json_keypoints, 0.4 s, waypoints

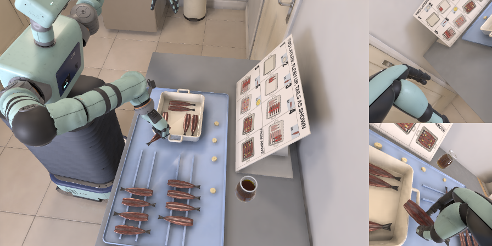R 538 -180 75, -8 3 -100, 87 -49 -8, 12, tips 13 22 104, 13 56 105, 5 37 58. L 434 323 225, 0 0 -100, -100 0 0, 81, tips 13 10 103, 18 -89 104, 3 -90 105. Base. Camera 725 -654 827, -12 58 -81, 98 20 0
{"right": {"points": [547.3, -183.5, 194.7, 524.4, -172.2, 76.4, 551.8, -187.8, 73.8], "thumb": [12.9, 22.1, 104.2], "index": [12.5, 56.1, 105.2], "middle": [5.3, 36.5, 58.3]}, "left": {"points": [434.2, 322.7, 344.8, 383.7, 322.7, 224.9, 484.3, 322.8, 224.7], "thumb": [12.8, 10.3, 103.3], "index": [17.8, -89.1, 104.2], "middle": [3.4, -89.6, 105.2]}, "base": [0.0, 0.0, 0.000]}

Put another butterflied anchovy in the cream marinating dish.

{"right": {"points": [569.6, -102.7, 192.9, 544.2, -103.2, 75.2, 564.1, -103.4, 72.6], "thumb": [13.0, 25.8, 103.5], "index": [12.6, 52.9, 104.5], "middle": [5.2, 36.5, 58.2]}, "left": {"points": [434.4, 322.7, 344.7, 383.9, 322.8, 224.8, 484.5, 322.8, 224.6]}, "base": [0.0, 0.2, 0.000]}
